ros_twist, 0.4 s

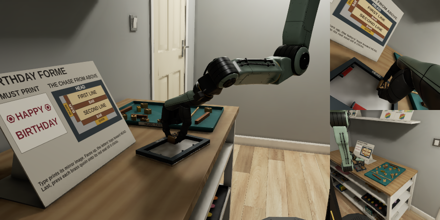R 396 401 35, 14 -1 -99, 98 -11 14, 13, tips 20 34 149, 20 78 150, 9 54 76, -14 51 68. Base. Camera -53 1205 349, 50 -83 -24, -86 -51 0

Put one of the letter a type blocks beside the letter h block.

twist: {linear: {x: 0.000, y: -0.001, z: 0.000}, angular: {x: 0.00, y: 0.00, z: 0.00}}
gripper: {position: 0.014}
thumb: {thumb_x: 0.000, thumb_y: -0.030, thumb_z: 0.008}
index: {index_x: -0.003, index_y: 0.029, index_z: 0.007}
middle: {middle_x: 0.000, middle_y: 0.000, middle_z: 0.000}
ring: {ring_x: 0.000, ring_y: 0.000, ring_z: 0.000}
cmd_vel: {linear: {x: 0.000, y: 0.000}, angular: {z: 0.000}}
